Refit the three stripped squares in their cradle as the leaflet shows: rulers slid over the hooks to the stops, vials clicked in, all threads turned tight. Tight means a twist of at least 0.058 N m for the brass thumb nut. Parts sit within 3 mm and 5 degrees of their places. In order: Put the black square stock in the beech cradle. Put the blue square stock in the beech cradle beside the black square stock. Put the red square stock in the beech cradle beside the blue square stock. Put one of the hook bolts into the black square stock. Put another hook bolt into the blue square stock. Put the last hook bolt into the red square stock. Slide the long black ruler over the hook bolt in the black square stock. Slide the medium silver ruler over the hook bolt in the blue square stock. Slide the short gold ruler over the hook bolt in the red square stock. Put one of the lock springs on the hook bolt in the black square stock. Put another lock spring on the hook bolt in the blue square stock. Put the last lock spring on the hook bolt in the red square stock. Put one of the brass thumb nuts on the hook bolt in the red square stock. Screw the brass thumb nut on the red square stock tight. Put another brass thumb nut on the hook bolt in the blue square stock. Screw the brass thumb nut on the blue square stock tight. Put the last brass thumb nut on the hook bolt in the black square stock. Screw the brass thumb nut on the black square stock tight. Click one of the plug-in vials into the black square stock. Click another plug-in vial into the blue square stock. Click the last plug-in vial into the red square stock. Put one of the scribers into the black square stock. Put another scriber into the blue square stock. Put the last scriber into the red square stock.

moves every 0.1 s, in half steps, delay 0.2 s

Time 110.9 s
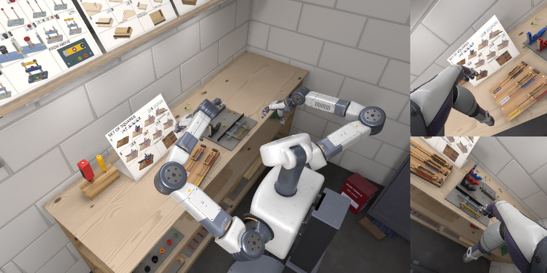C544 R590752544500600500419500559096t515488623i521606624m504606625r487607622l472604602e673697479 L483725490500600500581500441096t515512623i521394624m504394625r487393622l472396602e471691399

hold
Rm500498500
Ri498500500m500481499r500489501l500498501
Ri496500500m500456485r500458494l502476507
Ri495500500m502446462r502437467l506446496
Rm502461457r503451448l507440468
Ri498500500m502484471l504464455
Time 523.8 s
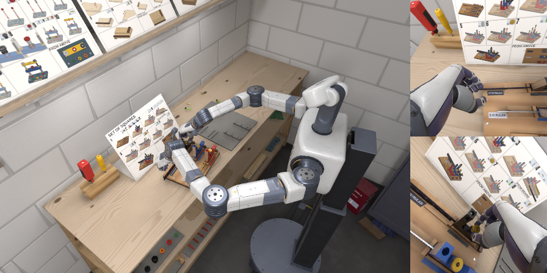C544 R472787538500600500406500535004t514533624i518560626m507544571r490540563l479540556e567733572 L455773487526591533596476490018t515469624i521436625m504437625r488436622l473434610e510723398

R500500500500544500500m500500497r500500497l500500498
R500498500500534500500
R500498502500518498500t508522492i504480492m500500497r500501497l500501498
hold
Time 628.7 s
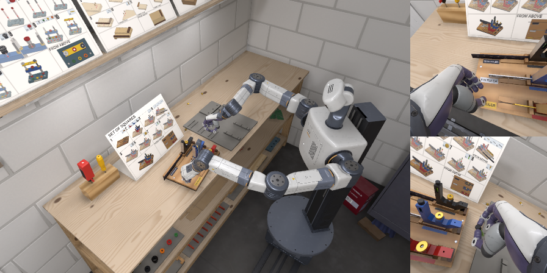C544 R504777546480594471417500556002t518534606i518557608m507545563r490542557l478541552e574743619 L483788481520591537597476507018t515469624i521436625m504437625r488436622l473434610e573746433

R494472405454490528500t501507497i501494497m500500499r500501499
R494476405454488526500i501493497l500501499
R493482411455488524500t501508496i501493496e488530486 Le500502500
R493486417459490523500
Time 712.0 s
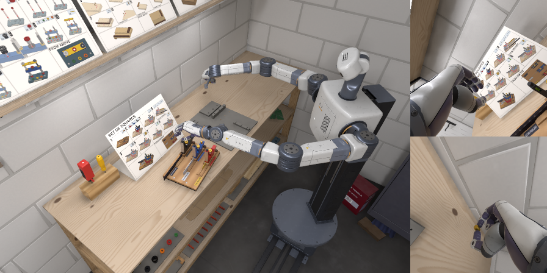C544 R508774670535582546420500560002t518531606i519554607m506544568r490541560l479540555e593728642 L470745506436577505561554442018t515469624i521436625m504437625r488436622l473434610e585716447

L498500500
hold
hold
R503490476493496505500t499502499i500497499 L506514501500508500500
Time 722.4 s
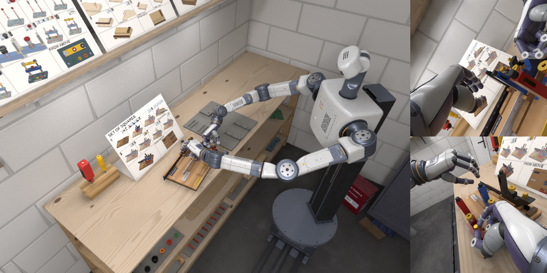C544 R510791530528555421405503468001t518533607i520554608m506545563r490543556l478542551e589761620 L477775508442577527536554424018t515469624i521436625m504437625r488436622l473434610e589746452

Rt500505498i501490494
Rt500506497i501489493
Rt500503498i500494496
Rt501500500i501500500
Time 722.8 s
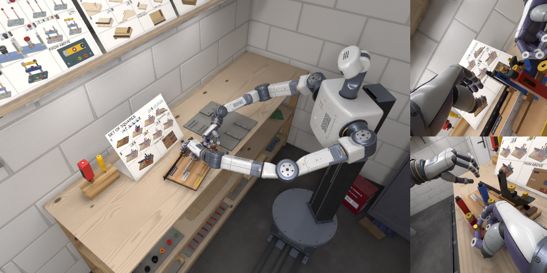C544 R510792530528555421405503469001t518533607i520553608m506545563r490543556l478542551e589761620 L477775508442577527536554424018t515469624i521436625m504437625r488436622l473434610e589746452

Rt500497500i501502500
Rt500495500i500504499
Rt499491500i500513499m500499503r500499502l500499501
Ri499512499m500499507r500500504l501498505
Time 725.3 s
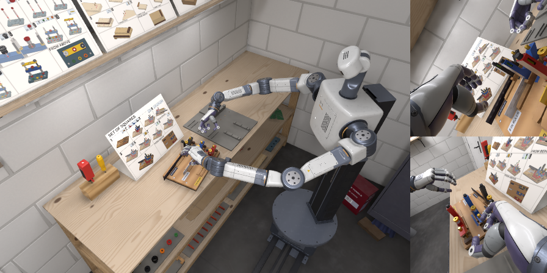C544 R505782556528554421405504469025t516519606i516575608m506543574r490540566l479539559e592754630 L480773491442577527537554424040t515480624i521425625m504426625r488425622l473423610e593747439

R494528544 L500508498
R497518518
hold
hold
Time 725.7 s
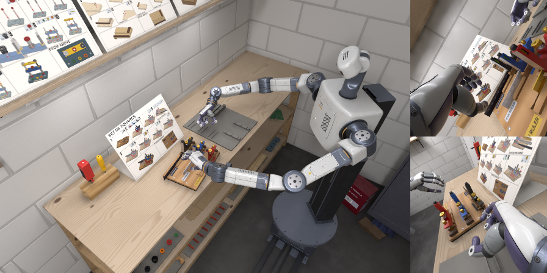C544 R503786569528554421405504468025t516519606i516575608m506543574r490540566l479539559e593755630 L480776488442577527536554424040t515480624i521425625m504426625r488425622l473423610e594748438

R500500500
hold
hold
hold
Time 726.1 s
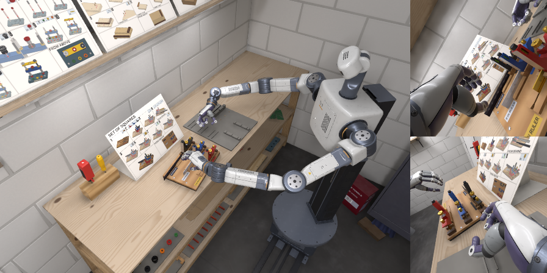C544 R503787569528554421405504468025t516519606i516575608m506543574r490540566l479539559e592755630 L480776488442577527537554424040t515480624i521425625m504426625r488425622l473423610e594748439

hold
hold
hold
hold
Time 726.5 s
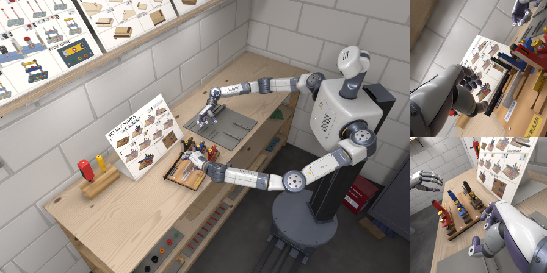C544 R503787569528554421405504468025t516519606i516575608m506543574r490540566l479539559e592755630 L480776488442577527537554424040t515480624i521425625m504426625r488425622l473423610e594748439

hold
hold
hold
hold
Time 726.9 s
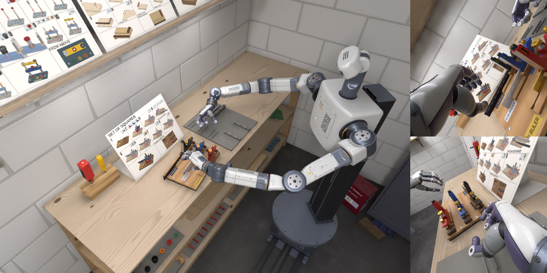C544 R503787569528554421405504468025t516519606i516575608m506543574r490540566l479539559e592755630 L480776488442577527536554424040t515480624i521425625m504426625r488425622l473423610e594748439

done
